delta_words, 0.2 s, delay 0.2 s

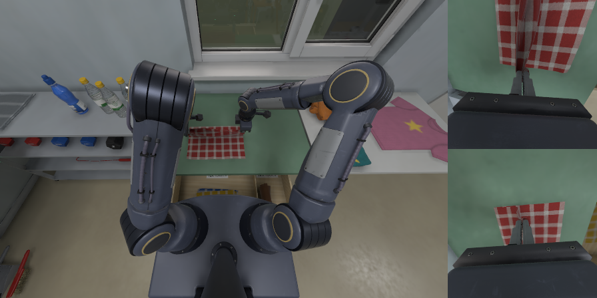R 96 612 462, 0 99 13, 0 13 -99, 2. L -187 619 457, 0 96 27, -1 27 -96, 2. Base. Head 0 60. Camera 1481, 0 87 50, 100 0 0

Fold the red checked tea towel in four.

R right 3 down 33 near 24 tipnear 2 close 1 L left 1 down 30 near 23 tipaway 0 close 1 B500500500
